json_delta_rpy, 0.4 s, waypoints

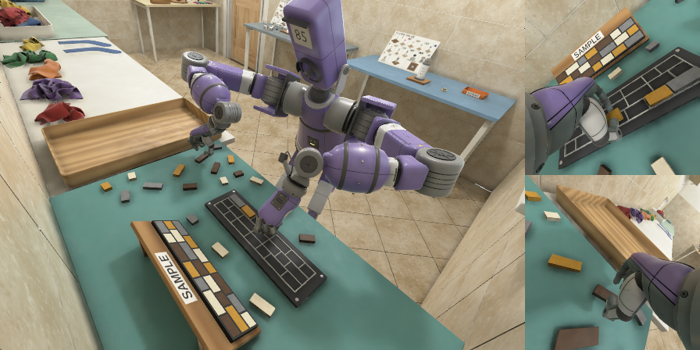R 391 -299 28, 0 0 -100, 6 -100 0, 15, tips 17 26 106, 17 68 107, 6 43 74, -10 40 66. L 536 96 38, -10 3 -99, -97 24 11, 8, tips 18 -30 107, 18 -62 108, 6 -44 63, -10 -43 56. Base. Camera 954 277 605, -67 -37 -64, -55 83 10

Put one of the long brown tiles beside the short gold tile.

{"right": {"position": {"x": 0.6, "y": 0.9, "z": 0.4}, "rotation": {"roll": -0.2, "pitch": 0.0, "yaw": 0.3}, "thumb": {"thumb_x": -0.1, "thumb_y": 0.0, "thumb_z": 0.0}, "index": {"index_x": 0.4, "index_y": -0.2, "index_z": 0.9}, "middle": {"middle_x": 0.0, "middle_y": 0.2, "middle_z": -0.3}, "ring": {"ring_x": 0.0, "ring_y": 0.1, "ring_z": -1.6}}, "left": {"position": {"x": 0.3, "y": -0.1, "z": -1.3}, "rotation": {"roll": 0.0, "pitch": -0.1, "yaw": -0.1}, "grip": 0.00, "thumb": {"thumb_x": 0.4, "thumb_y": -5.7, "thumb_z": -2.8}, "index": {"index_x": 1.0, "index_y": 6.9, "index_z": -2.6}, "middle": {"middle_x": 0.0, "middle_y": 0.0, "middle_z": -0.1}, "ring": {"ring_x": 0.0, "ring_y": 0.9, "ring_z": 0.5}}, "base": {"forward": -0.4, "left": 0.2, "turn_left": 0.0}}
